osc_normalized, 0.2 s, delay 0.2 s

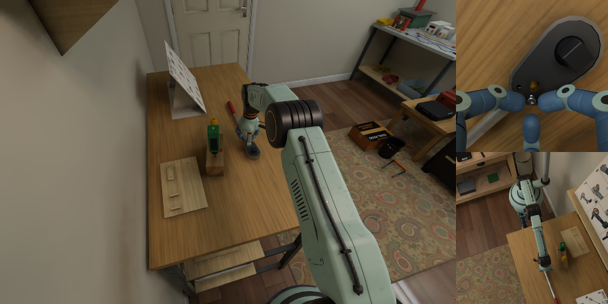R 664 -77 37, 0 0 -100, -25 97 0, 16, tips 0 -16 132, 14 8 132, -14 8 132. Base. Head -16 48. Camera 47 189 702, 64 -18 -74, -27 -96 0

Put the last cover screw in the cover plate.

[-0.177, -0.019, 0.099, -0.019, -0.122, 0.036, 0.77, 0.000, 0.000, 0.000, 0.000, 0.000, 0.000, 0.000, 0.000, 0.000, 0.000, 0.000, 0.000, 0.000, 0.000]
